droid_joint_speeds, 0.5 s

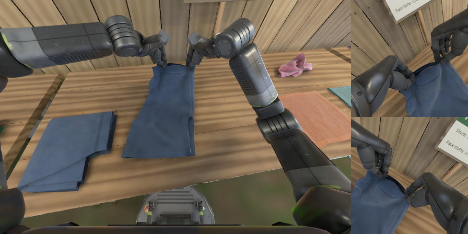R joints 70 21 -37 99 40 -82 37, 615 -59 972, 19 29 -94, 94 21 26, 0, tips 17 37 124, 22 51 126, 6 50 126, -12 47 122, -27 49 110. L joints 116 34 -103 98 62 -47 72, 622 50 974, 21 -27 -94, -95 18 -26, 0, tips 15 -38 123, 21 -48 125, 3 -47 125, -12 -47 122, -27 -49 110. Torso joints 192. Base. Head 0 47. Camera 146 0 1263, 56 0 -83, 0 -100 0

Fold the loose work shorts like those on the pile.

[-0.03, 0.06, 0.00, 0.19, -0.03, -0.02, 0.10, 1.00, 0.000, 0.000, 0.000, 0.000, 0.000, 0.000, 0.000, 0.000, 0.000, 0.000, 0.000, 0.000, 0.000, 0.000, 0.000, 0.02, 0.08, 0.03, 0.19, -0.16, -0.06, 0.16, 1.00, 0.000, 0.000, 0.000, 0.000, 0.000, 0.000, 0.000, 0.000, 0.000, 0.000, 0.000, 0.000, 0.000, 0.000, 0.000, 0.001, 0.000, 0.000, 0.000, 0.00, 0.00]
